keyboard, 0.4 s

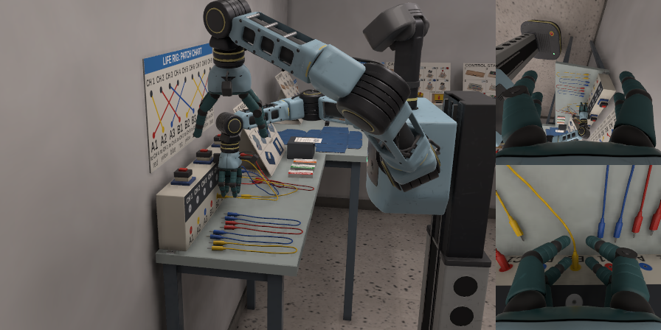R -59 570 1583, 0 100 0, -21 0 -98, 21, tips 19 -19 131, 19 18 131, -19 19 131, -19 -19 131. L -35 234 1028, 1 98 20, -100 0 4, 112, tips 19 66 131, 19 -66 131, -19 -66 131, -19 66 131. Base. Camera 638, 0 29 96, 100 1 0

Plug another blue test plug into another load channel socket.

R> d15 f15 s66 l1 index 0 1 0 L> s1
